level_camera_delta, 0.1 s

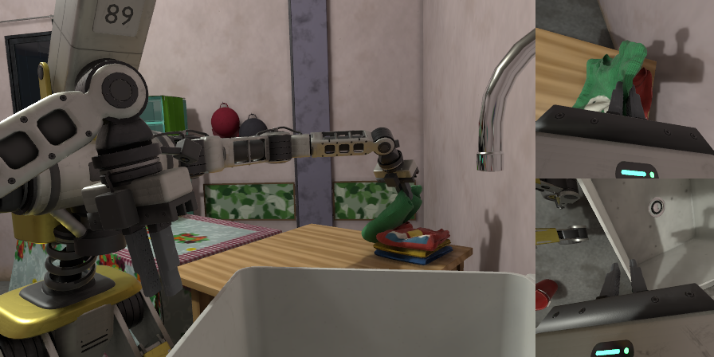R -125 167 461, 17 99 3, 90 -14 -40, 18. L 401 225 1269, 44 80 40, 73 -6 -68, 8. Base. Camera 400, -1 12 99, 100 5 0

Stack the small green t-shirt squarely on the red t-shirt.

R500500500 L504496495500500499497 B500500500
